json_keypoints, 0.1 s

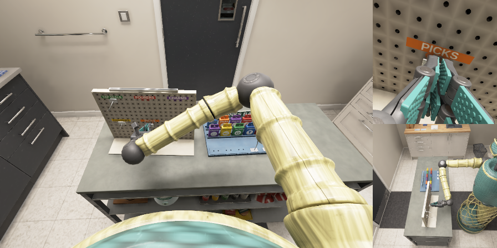R 689 215 161, 91 1 -42, 1 -100 0, 3. Base. Camera 130 3 792, 69 2 -73, 3 -100 0
{"arm": {"points": [580.0, 213.9, 210.8, 688.8, 226.4, 160.5, 689.1, 203.1, 160.6]}, "base": [0.0, 0.0, 0.000]}

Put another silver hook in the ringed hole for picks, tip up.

{"arm": {"points": [583.1, 213.9, 210.5, 692.0, 224.7, 160.3, 692.2, 204.7, 160.4]}}
